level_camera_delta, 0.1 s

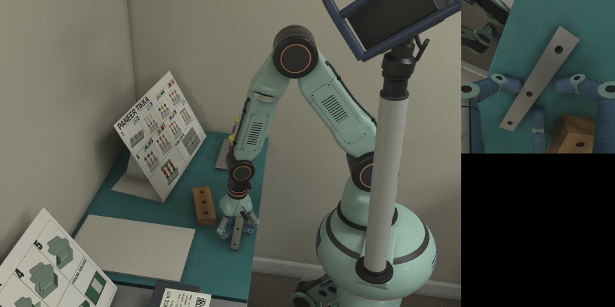R 50 975 973, -2 100 0, -99 -2 14, 49, tips 0 -32 134, 28 16 134, -28 16 134. Base. Camera 978, 2 58 82, 100 -4 0

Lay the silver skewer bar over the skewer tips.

R500500500500500500492t500504498i497498499m503497499
